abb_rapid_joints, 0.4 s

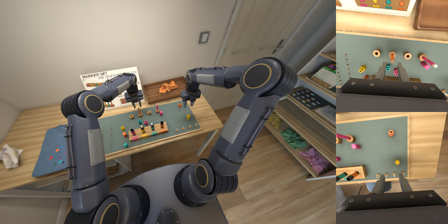R joints 11 26 8 95 -27 60 10, 476 -285 201, 0 0 -100, 1 -100 0, 40. L joints -16 63 4 55 -24 71 28, 613 43 147, 0 0 -100, 1 -100 0, 30. Torso joints 551. Base. Camera 46 -22 758, 59 -17 -79, -28 -96 0
T_ROB_R: MoveAbsJ [10.9,25.9,8.1,95.3,-27.4,60.3,9.9], vmax, fine, tool0;
T_ROB_R: g_MoveTo 39.5;
T_ROB_L: MoveAbsJ [-15.7,62.8,3.9,54.6,-24.0,70.8,28.0], vmax, fine, tool0;
T_ROB_L: g_MoveTo 30.0;
Set_torso [551.4];
Set_base [0.0,0.0,0.0];

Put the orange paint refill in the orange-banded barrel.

T_ROB_R: MoveAbsJ [10.9,26.0,8.1,95.2,-27.4,60.4,9.8], vmax, fine, tool0;
T_ROB_L: MoveAbsJ [-15.6,63.4,3.7,54.8,-24.2,69.8,28.2], vmax, fine, tool0;
Set_base [-0.1,0.0,0.0];
